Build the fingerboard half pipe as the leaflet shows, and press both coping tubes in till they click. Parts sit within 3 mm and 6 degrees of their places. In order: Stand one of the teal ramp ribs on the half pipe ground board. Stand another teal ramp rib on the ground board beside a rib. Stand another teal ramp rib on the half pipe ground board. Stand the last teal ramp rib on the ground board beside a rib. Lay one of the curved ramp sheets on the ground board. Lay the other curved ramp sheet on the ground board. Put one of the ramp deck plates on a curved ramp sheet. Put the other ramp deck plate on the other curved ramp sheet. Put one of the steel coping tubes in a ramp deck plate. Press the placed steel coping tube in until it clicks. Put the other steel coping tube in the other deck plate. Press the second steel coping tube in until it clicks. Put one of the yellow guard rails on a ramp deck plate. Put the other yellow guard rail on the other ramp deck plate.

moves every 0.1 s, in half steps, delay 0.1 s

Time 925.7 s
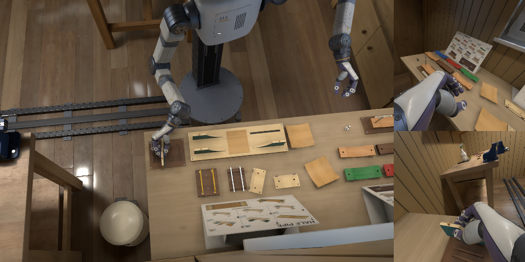C569 R467863367509559420401500489004t516537624i521556626m504556625r487554621l473553609e460861483 L668831429464562430411500545018t515470624i521436625m504437625r488436621l473434609e673779552

R541448510501482498500e486494488
R561446514501474496500e488494490
R578446518501468496500e493496489
R591450521501464496500e496496486
R597460524504462495500e498498483
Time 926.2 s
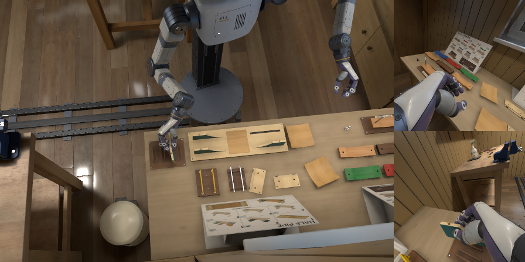C569 R480851370524559423404502472004t516537624i521556626m504555625r488554622l473553609e458860480 L668831429464562430411500545018t515470624i521436625m504437625r488436621l473434609e673779552

R602466525504460495500e502500478
R605474524504460495500t499518493i499487495m500497499r500498499e506500477
R606482523504460495500e511500478
R607490521504460495500e514500477
R607496524504460495500e516502477
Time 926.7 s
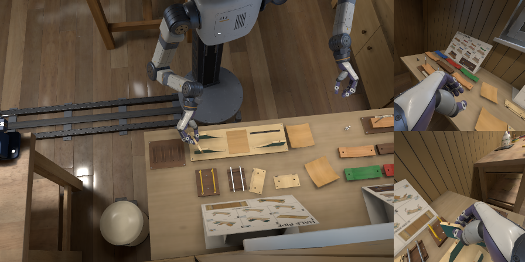C569 R507843377550560437419507442004t516537624i520556626m504556625r488554622l473553609e459860475 L668831429464562430411500545018t515470624i521436625m504437625r488436621l473434609e673779552

R607504524505460497500e519502477
R609508523505460497500e522500477
R609514523505460497500e523500475
R609518523505460497500e523500475
R606524523504460498500e526500475
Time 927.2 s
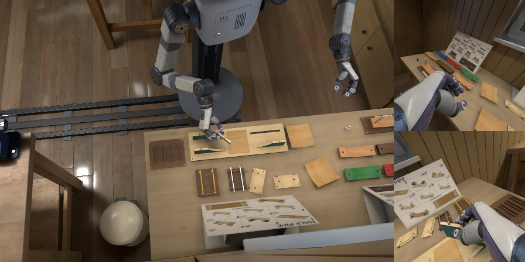C569 R535844384569560461443512418004t516537624i520556626m504556625r487554622l473553609e465860468 L668831429464562430411500545018t515470624i521436625m504437625r488436621l473434609e673779552

R609526523506460499500e529498472
R607528521506462499500e531498469
R607530521506462499500
R606534520506460499500
R606534520506460499500
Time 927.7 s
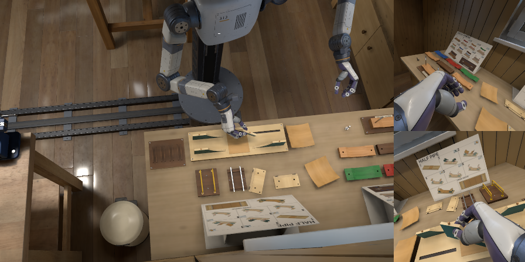C569 R563851391578561489474516405004t516537624i520556626m504556625r487554622l473553609e473860461 L668831429464562430411500545018t515470624i521436625m504437625r488436621l473434609e673779552

R601534519506462499500
R594532518506466499500
R578528515504470501500e532486464
R564522511503476500500e519480458
R540514505503484500500e505480463
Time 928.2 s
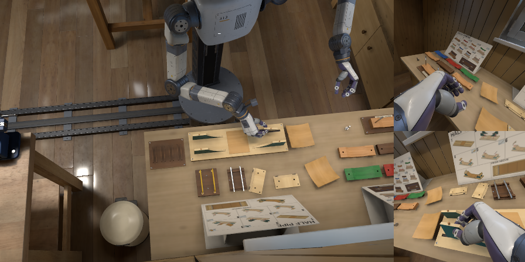C569 R588859397577561517505521402004t516537624i520556626m504556625r487554622l473553609e483858452 L668831429464562430411500545018t515470624i521436625m504437625r488436621l473434609e673779552

R524510502e500486472
R510504500500496500500
Rt498518493r500499500
R500500500
hold
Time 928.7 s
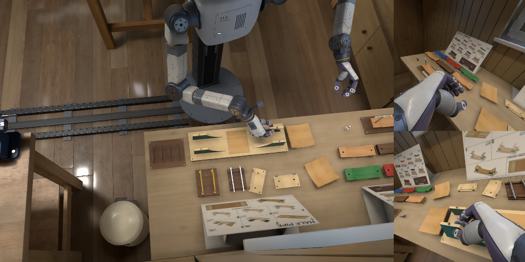C569 R594861398576561524513522403004t516537624i520556626m504556625r487554622l473553609e484855446 L668831429464562430411500545018t515470624i521436625m504437625r488436621l473434609e673779552

hold
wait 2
R503502497
R504506493499500502500
R504510493496500502500
R505512494
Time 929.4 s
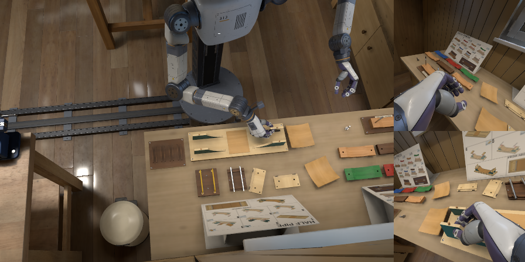C569 R594862397575561524513521403004t515537624i520556626m504556625r487554622l473553609e484855446 L668831429464562430411500545018t515470624i521436625m504437625r488436621l473434609e673779552

R505512494
R502508491
R500506490
R499504492496500499500
R500504500488500498500
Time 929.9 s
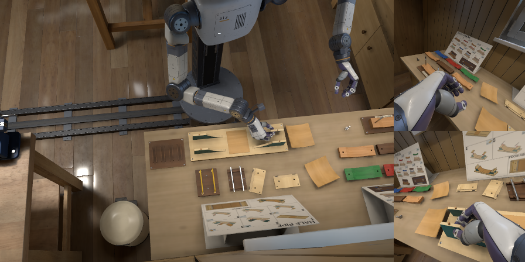C569 R595864395575562523513520403004t515537624i520556626m504556625r487554622l473553609e485854446 L668831429464562430411500545018t515470624i521436625m504437625r488436621l473434609e673779552

R500502510478500498500
R499502517471498497500
R499502520471498497500
R503504518475500495500
R508504515481500495500t498517493i500486494r500498499l501499500
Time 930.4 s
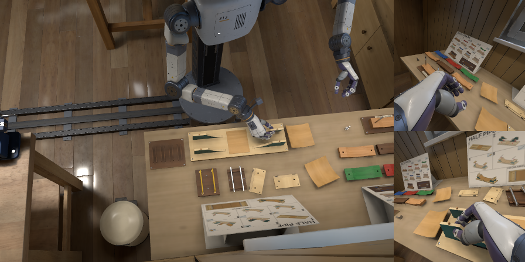C569 R595864397576563512514502401004t515537624i520557626m504556625r487554622l473553609e482857451 L668831429464562430411500545018t515470624i521436625m504437625r488436621l473434609e673779552

R509504510487500494500
R506502508491500495500
R501506506495500493500
R499510502499500492500
R497512500501500493500
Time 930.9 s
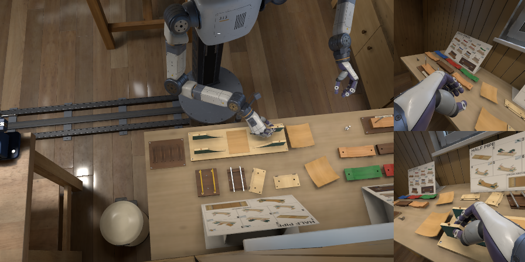C569 R596865399579561505514490401004t515537624i521556625m504555625r487554622l473553609e482859456 L668831429464562430411500545018t515470624i521436625m504437625r488436621l473434609e673779552

R499510502t499513495i499491496m500498499r500499500
R500508500501500498500t499505499i500497499m500499500
Rt500499500i500501500m500501500r500501500l500501500
Rt500497500i500503500m500503500r500503500l500502500
Rt500495500i500505500m500506500r500505500l500506500
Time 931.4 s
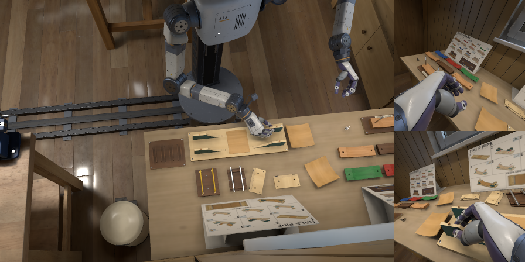C569 R595866399581558505514490401006t515535624i521557626m504556625r487554622l473553609e480860458 L668831429464562430411500545018t515470624i521436625m504437625r488436621l473434609e673779552

Rt500494500i500507500m500507500r500509499l499510500
Rt500496500i500505500l499509500
Rt500499500i500502500l499507500
Rl500504500
hold
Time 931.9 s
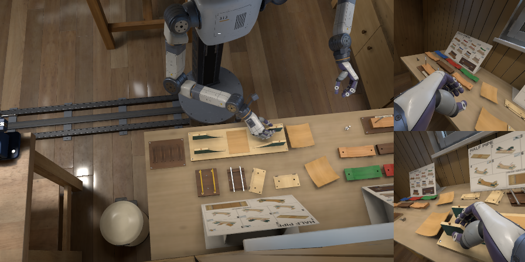C569 R596866399581558505514490401019t515530624i521564625m504563625r487563621l473564609e481860458 L668831429464562430411500545018t515470624i521436625m504437625r488436621l473434609e673779552

hold
Lt500501501i500498501m500500501
Lt499510502i501488503m500493502r500505498l500501500
Lt499525502i502476502m501479503r501518485l503512495
Lt500535499i503466499m502467501r502524466l506525479
Lt501533497i502473497m502466499r502518452l506526460
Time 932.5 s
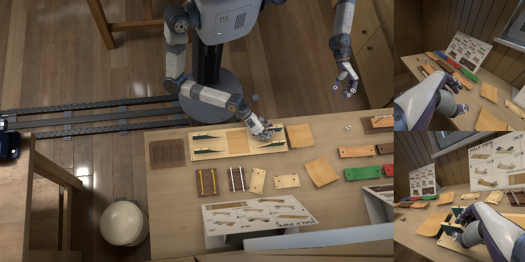C569 R596866399581558505514490401018t515530624i521563625m504563625r487564621l473566609e481860458 L668831429464562430411500545049t514486627i522419628m504423628r488449612l475442606e673779552

Li501482496m502477497r501505466l502514460
Lr500499480l500502476
Li500496499r500500495l500498489
Lr500500498l500499497
Lm500499500r500500498l500499497
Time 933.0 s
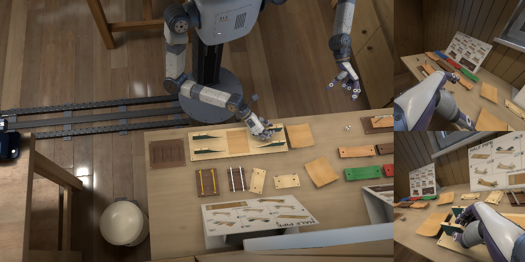C569 R596866399581558505514490401018t515530624i521563625m504563625r487564621l473566609e481860458 L668831429464562430411500545096t515512623i524394624m507394625r490461568l478461562e673779552

Lt500498500i500501500m500502500r500499498
R500496500 L498502496503498500500t500483501i500512501m500513500l501500499
R497490500 L496506492509496502500i500514501
R493480499 L490516481519492503500t500485500i500513500m500512500
R487468497 L482530469532488506500t499487500i500512500m500512500
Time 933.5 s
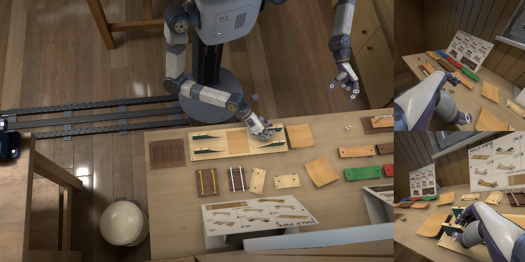C569 R595865399581558505514490401018t515530624i521563625m504563625r487564621l473566609e481860458 L668832428465564432410498543076t515497624i524407625m507406625r490460566l479461560e673780551

R475456492500502500500e478490482 L470548452542484509500t500485500i500512500m500512500
R456450487502506501500 L463560438551480511500t500486500i500513500m500512500
R436446480502510501500 L455570429555478512500t500489500i500512500m500512500
R420444475503512500500 L453574425555478515500t500491500i500512500m500512500
R408442470503512500500 L452576424556478518500t500492500i500511500m500512500
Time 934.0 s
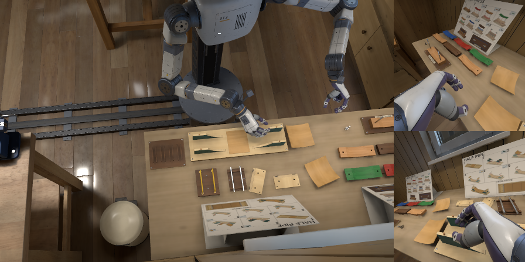C569 R585853396581558502509491401018t515530624i521563625m504563625r487564621l473566609e475858455 L660847415467584456406476523039t515479624i524425625m507424625r490460566l479461560e674802527

R402442468503514503500e433476483 L453578425554478519500t500498500i500502500m500502500r500500499
R400442467503514503500e432472482 L458572429550478518500t501484496i499508498m499508497r500500497l500500498
R402444468503514500500e432470485 L466562441541482516500t500497499i500503499m500503499r500500499l500500499
R401444469503514500500 L475544458531486513500t501485496i499510498m500510498r500500498l500500498
R401442469502516501500 L485528474521490509500t499506502i501499501m500500502r500500502l500500501
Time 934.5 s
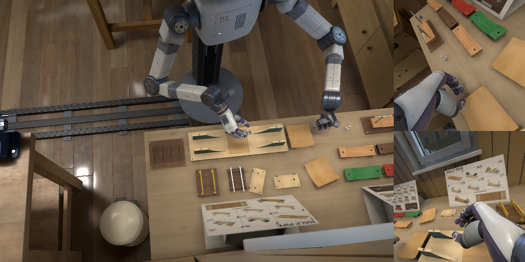C569 R560839388581559493496493400018t515530624i521563625m504563625r487564621l473566609e458852452 L649864399458590488410457493016t515466622i523436624m506435624r490460565l479461558e660815488

R401440469503516503500 L493514486512494505500t500495499i500501500m500502500r500499500l501500500
R402442468503514503500 L497506495t499509503i501496502m500496502r500500502l500500501
R400442467503514500500e431450492 Lm500498501l500500501
R400444467503514500500 L500502500i500498501r500500501
R399442468503516500500
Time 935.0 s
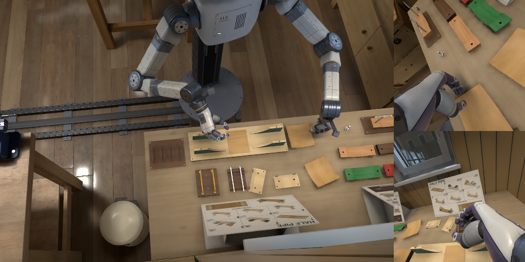C569 R534824379578560484483496402018t515530624i521563625m504563625r487564621l473566609e442842449 L647867397455589493412455486020t515470624i524435626m506435625r490460566l479461559e655815480

R402442468503516503500
R400442467503516503500
R400442467503514500500
R402444468503514500500
R405446470503514500500
